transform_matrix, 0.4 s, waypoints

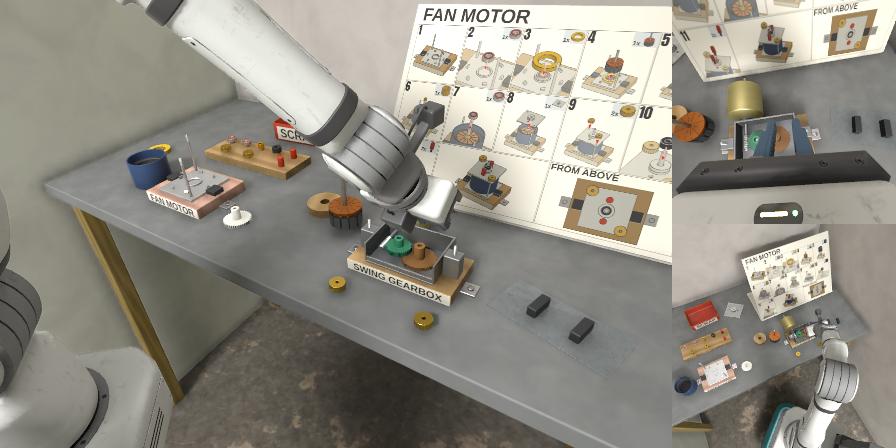R 213 -532 110, 46 -48 -75, -72 -69 1, 22. Base. Camera -285 -359 461, 82 -6 -56, -12 -99 -8
matrix: 0.521 -0.722 0.455 0.213 -0.536 -0.691 -0.484 -0.532 0.665 0.008 -0.747 0.110; gripper: 0.022
base: 0.000 0.000 0.000

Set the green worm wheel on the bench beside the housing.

matrix: 0.556 -0.674 0.486 0.249 -0.502 -0.739 -0.449 -0.493 0.662 0.006 -0.749 0.090
